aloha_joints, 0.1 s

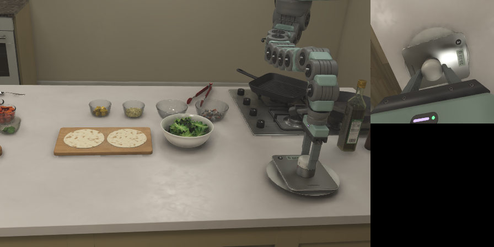R joints -38 30 -19 5 -1 -37 92, 387 612 94, 0 1 -100, -29 -96 -1, 61. Torso joints 281. Base. Camera 1274 1623 831, -35 -83 -44, -93 36 6
[-0.668, 0.520, -0.326, 0.092, -0.010, -0.642, 1.607, 0.55, 0.281, 0.000, 0.000, 0.000]

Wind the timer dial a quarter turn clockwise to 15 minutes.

[-0.716, 0.483, -0.302, 0.141, -0.082, -0.676, 1.943, 0.40, 0.280, 0.000, 0.000, 0.000]
